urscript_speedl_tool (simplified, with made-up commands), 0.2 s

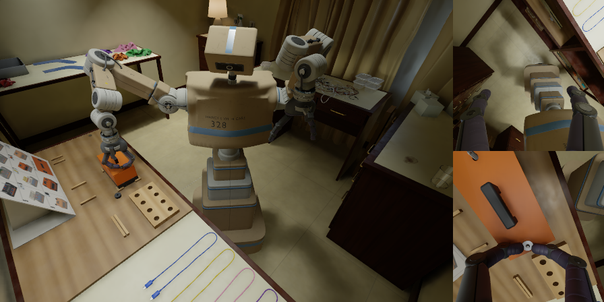R -422 652 669, 0 100 0, 97 0 25, 11, tips 0 -15 130, 0 12 131. L 237 443 617, 0 100 0, -100 0 -9, 126, tips 0 75 146, 0 -74 147. Base. Camera 1556, 1 64 77, 100 -2 0

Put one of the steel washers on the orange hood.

right: speedl(in_tool([0.005, 0.001, 0.015, 0.00, 0.00, 0.00]), a=5)
right: rq_move(255)
right: set_thumb([0.000, 0.000, 0.000])
right: set_index([0.000, 0.000, 0.000])
left: speedl(in_tool([0.000, 0.000, 0.000, 0.00, 0.00, 0.00]), a=5)
left: rq_move(0)
left: set_thumb([0.000, 0.000, 0.000])
left: set_index([0.000, 0.000, 0.000])
set_base([0.000, 0.000, 0.00])
